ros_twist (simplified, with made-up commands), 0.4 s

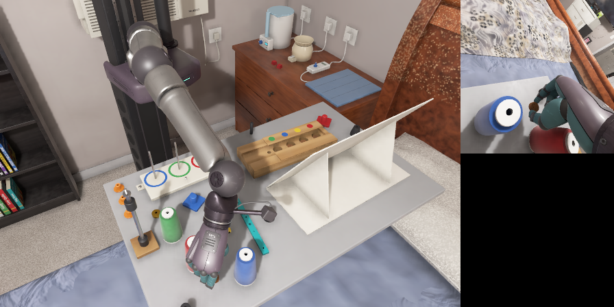R 763 -287 52, -5 -3 -100, 50 -87 0, 7, tips 15 32 124, 15 63 125, 7 44 67, -10 40 59, -21 39 54. Base. Camera 1052 -483 754, -55 48 -68, 66 75 -1

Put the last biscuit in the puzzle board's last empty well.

twist: {linear: {x: -0.084, y: 0.173, z: 0.114}, angular: {x: 0.00, y: -0.01, z: -0.20}}
gripper: {position: 0.000}
thumb: {thumb_x: -0.001, thumb_y: 0.002, thumb_z: 0.002}
index: {index_x: 0.000, index_y: 0.000, index_z: 0.000}
middle: {middle_x: 0.000, middle_y: 0.000, middle_z: -0.004}
ring: {ring_x: 0.000, ring_y: 0.000, ring_z: 0.000}
little: {little_x: -0.001, little_y: 0.001, little_z: -0.003}
cmd_vel: {linear: {x: 0.000, y: 0.000}, angular: {z: 0.000}}
